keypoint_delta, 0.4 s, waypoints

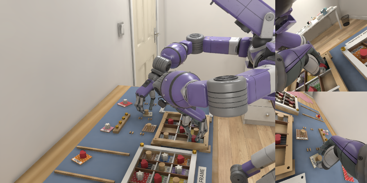R 19 492 1019, 0 100 0, -84 0 -54, 29, tips 15 24 124, 24 69 126, 7 69 125, -10 40 66. L 187 491 767, 3 100 0, -96 3 28, 8, tips 15 -34 124, 24 -56 126, 6 -58 125, -10 -43 56. Base. Camera 531, -2 37 93, 100 5 0

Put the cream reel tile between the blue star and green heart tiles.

R499501499489501493512501508t500507500i500491500m500492500r500500500 L500499500496500501504500499t500501500i500499500m500499500r500500500 B500500500
